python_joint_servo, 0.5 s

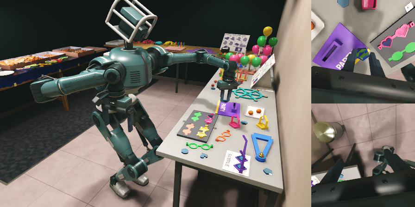R joints 111 82 -92 116 -79 105 110, 356 -387 919, 0 0 -100, -97 -24 0, 100. L joints 90 59 -89 91 90 -91 -8, 492 343 825, 0 0 -100, -64 -77 0, 31. Torso joints 248. Base. Camera 928 -846 1349, -58 70 -42, 77 64 1
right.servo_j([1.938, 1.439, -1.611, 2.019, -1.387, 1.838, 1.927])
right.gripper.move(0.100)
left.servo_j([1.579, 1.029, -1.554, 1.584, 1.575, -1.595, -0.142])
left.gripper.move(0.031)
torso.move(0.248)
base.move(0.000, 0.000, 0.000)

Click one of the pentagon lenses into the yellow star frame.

right.servo_j([1.938, 1.438, -1.612, 2.018, -1.387, 1.838, 1.927])
left.servo_j([1.578, 1.029, -1.554, 1.584, 1.575, -1.595, -0.143])
left.gripper.move(0.000)
base.move(0.009, -0.039, 0.000)
